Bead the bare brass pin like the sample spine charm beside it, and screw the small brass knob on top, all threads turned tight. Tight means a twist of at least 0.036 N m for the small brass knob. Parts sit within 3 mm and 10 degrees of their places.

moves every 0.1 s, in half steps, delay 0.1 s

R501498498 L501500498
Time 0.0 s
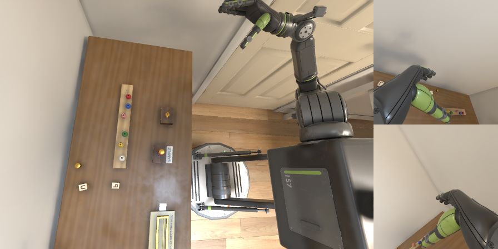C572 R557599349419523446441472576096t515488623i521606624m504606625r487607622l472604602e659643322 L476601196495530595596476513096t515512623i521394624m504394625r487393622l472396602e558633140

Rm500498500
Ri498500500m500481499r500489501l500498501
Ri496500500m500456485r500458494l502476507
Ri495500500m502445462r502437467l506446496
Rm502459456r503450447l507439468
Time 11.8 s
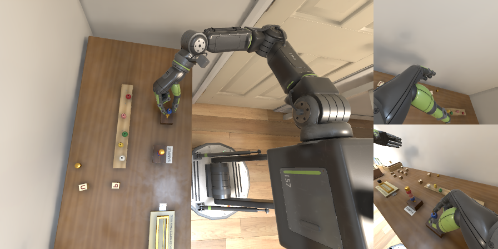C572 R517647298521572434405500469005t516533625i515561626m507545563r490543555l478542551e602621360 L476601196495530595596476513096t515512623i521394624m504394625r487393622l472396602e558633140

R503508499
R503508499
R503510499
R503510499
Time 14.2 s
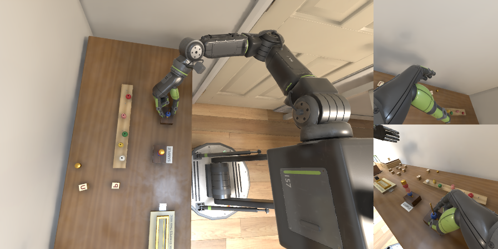C572 R517654298521572434405500469017t516525624i515569625m507545565r490542557l478541552e603625358 L476601196495530595596476513096t515512623i521394624m504394625r487393622l472396602e558633140

Rm500498508r500498506l501499504
R498492508m500500506
R485478527500502500500m500500503l500500502
R463470537500506500500m500501502r500500502
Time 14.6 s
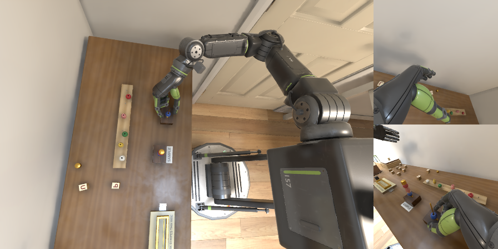C572 R517653300521572434405500469019t515523625i515570626m507543572r490540563l478540556e602624358 L476601196495530595596476513096t515512623i521394624m504394625r487393622l472396602e558633140

R434472530500512500500r500500502
R414480515502516501500r500500502l500500502
R403488501502520501500m499500501r500500502
R402494491500522500500l501500501
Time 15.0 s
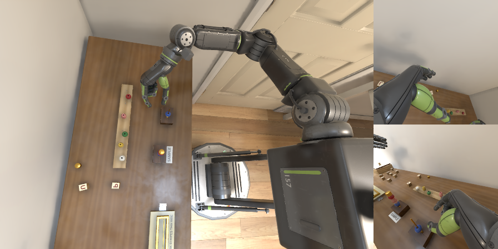C572 R498648306514572432402500480019t515523625i515570626m507543574r490540565l478540559e589626355 L476601196495530595596476513096t515512623i521394624m504394625r487393622l472396602e558633140

R405496489499522502500l501499501
R420502488501518503500
R444512485502512501500
R471516485
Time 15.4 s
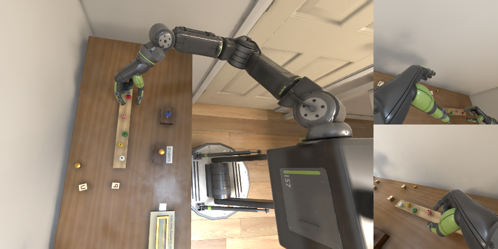C572 R481649303505572431400500492019t515523625i515570626m506543574r490540566l479539560e576630347 L476601196495530595596476513096t515512623i521394624m504394625r487393622l472396602e558633140

R490510491
hold
hold
hold
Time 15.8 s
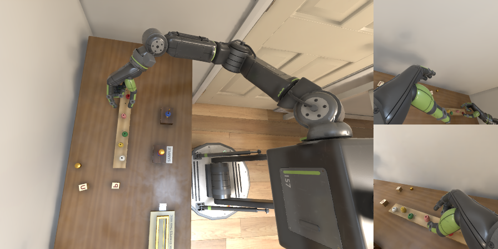C572 R479651302505572431400500493019t515523625i515570626m506543574r490540566l479539560e575631346 L476601196495530595596476513096t515512623i521394624m504394625r487393622l472396602e558633140

R503508482499502502500t500504499i500496499
R504518468t501508498i501491498m500500498r500501498l500500498
R504526466t500503499i500496499m500501500r500501500l501500500
R503524476t500505499i500495499m500500499r500500498l500500499
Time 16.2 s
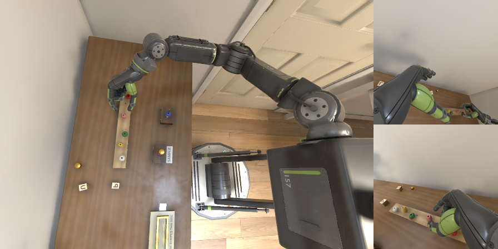C572 R480655297504572431400499494010t516529623i516564624m506543573r490541565l479539559e576633345 L476601196495530595596476513096t515512623i521394624m504394625r487393622l472396602e558633140

R502522486t499497501i499504501m500500502r500500501l500500501
R502514492m500500501
Rr500500501
Ri500501500
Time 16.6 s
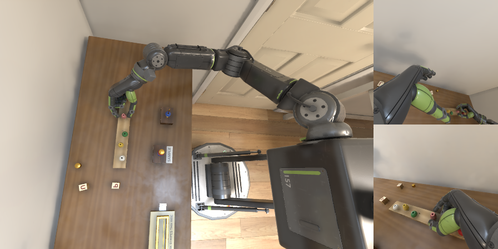C572 R480659296504572431400499494014t515527624i515567625m506543574r490540566l479539559e576635344 L476601196495530595596476513096t515512623i521394624m504394625r487393622l472396602e558633140

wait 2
Rt500505500i500496500
hold
Rt500505500i500496500
Rt500504500i500495500
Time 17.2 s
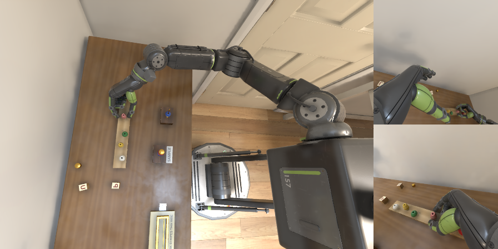C572 R480658296504572431400499494008t515531624i515564625m506543574r490540566l479539560e576635344 L476601196495530595596476513096t515512623i521394624m504394625r487393622l472396602e558633140

Rt500504500i500495500
Rt500504500i500495500
Rt500501499i500498499
Rt501506498i501494498m500500499r500500499l500500499
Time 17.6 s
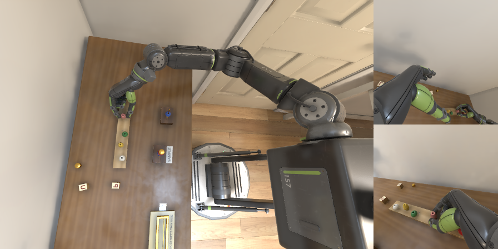C572 R480658296504572431400499494005t515532625i515561626m506543574r490540566l479539560e576635344 L476601196495530595596476513096t515512623i521394624m504394625r487393622l472396602e558633140

Rt501509497i502492497m500500497r500500497l501500497
Ri501493498
R503488499i501493498m500500497r500500497l501501497
R506468500m500500497r500500497l501500498
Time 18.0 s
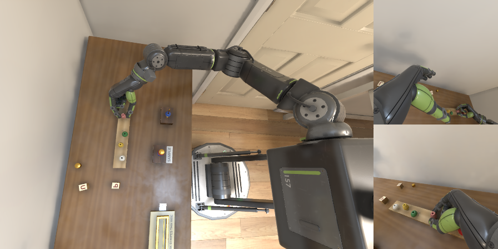C572 R480658296504572431400499494004t515533624i516560625m506544571r490540563l479539556e576635344 L476601196495530595596476513096t515512623i521394624m504394625r487393622l472396602e558633140

R520450502500496500500m500500497l500500498
R540438506500492500500m500500497r500500497l500500498
R557440512500486500500
R568448517500482500500m500500497r500501497l500501498e536464538
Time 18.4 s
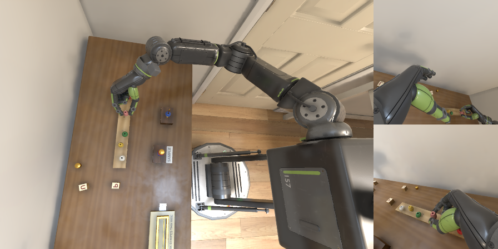C572 R487646297507572431401499488004t515533624i516560625m506544568r490540560l479540554e580630349 L476601196495530595596476513096t515512623i521394624m504394625r487393622l472396602e558633140

R576456519500482500500
R578458520500482500500m500500497r500501498l500501498
R574460517501482498500
R569464513501484498500m500501498r500501498l500501499
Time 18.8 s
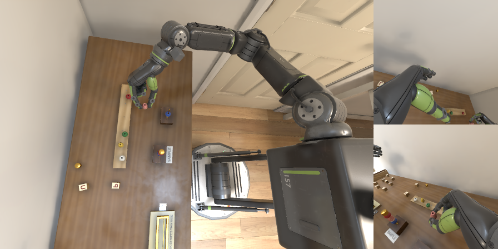C572 R501639301515572433403499477004t515533624i516560625m506544565r490541558l478541552e590621357 L476601196495530595596476513096t515512623i521394624m504394625r487393622l472396602e558633140

R560474504500488500500
R544488493498492499500
R527496487m500500499r499502499
hold
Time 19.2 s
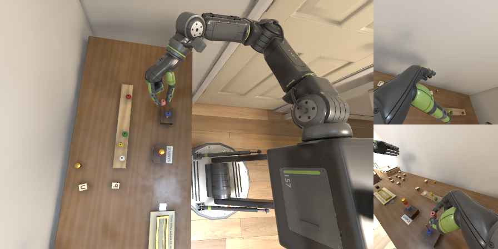C572 R513635301521572434405500470004t515533624i516560625m506545563r490542556l478542551e597616361 L476601196495530595596476513096t515512623i521394624m504394625r487393622l472396602e558633140

hold
hold
R503498499
R505498497
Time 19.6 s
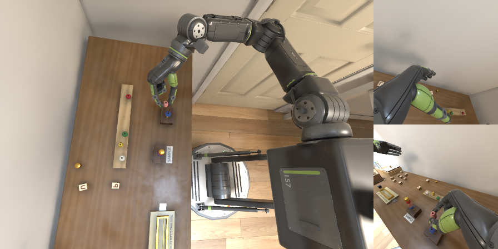C572 R513635301521572434405500470004t515533624i516560625m506545563r490543556l478542551e597616361 L476601196495530595596476513096t515512623i521394624m504394625r487393622l472396602e558633140

R510498495
R513498493
R513498493
R513500493
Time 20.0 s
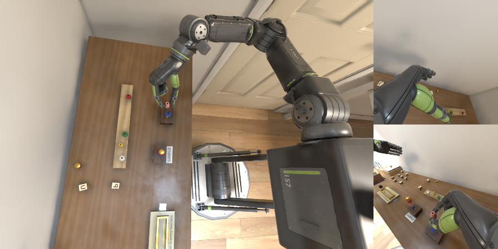C572 R515635300521572434405500470004t515533624i516560625m506545563r490543556l478542551e599616361 L476601196495530595596476513096t515512623i521394624m504394625r487393622l472396602e558633140

R513500493
R513500493
R510502495
R508502496
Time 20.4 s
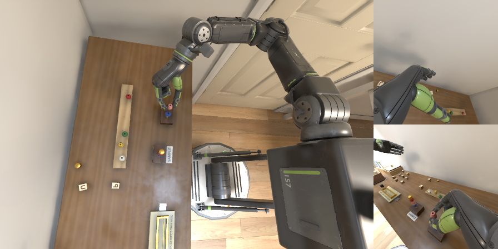C572 R517636299521572434405500470004t515533624i516560625m506545563r490543556l478542551e600615361 L476601196495530595596476513096t515512623i521394624m504394625r487393622l472396602e558633140

R505502497
R503504497
R503508497
R503510499
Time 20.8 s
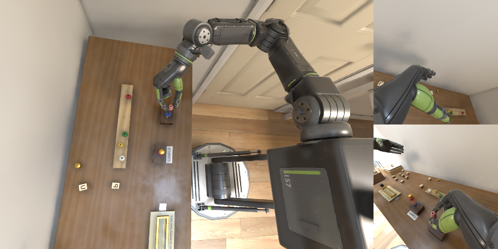C572 R517637298521572434405500470004t515533624i516560625m506545563r490543556l478542551e601616361 L476601196495530595596476513096t515512623i521394624m504394625r487393622l472396602e558633140

R503510499
R503510499
R503508499
R503508499
